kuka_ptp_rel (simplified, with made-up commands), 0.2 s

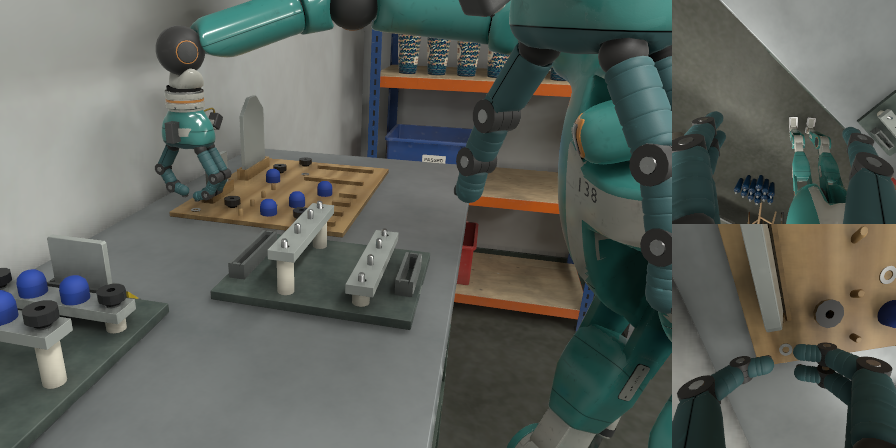R joints 98 71 -98 59 110 -74 -126, 577 -457 881, -1 0 -100, -67 74 0, 19, tips 0 -19 129, 12 17 131, -12 17 130. L joints 133 69 -106 92 -61 84 -47, 508 232 1076, 0 0 -100, 0 -100 0, 126, tips 0 75 145, 12 -74 147, -12 -74 147. Torso joints 450. Base. Camera 736 435 1180, -40 -84 -36, -91 42 2

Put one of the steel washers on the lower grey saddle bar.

R: PTP_REL {A1 -0.60, A2 -0.22, A3 0.11, A4 -0.13, A5 -0.07, A6 0.50, A7 -0.04}
R: GRIP(19.1)
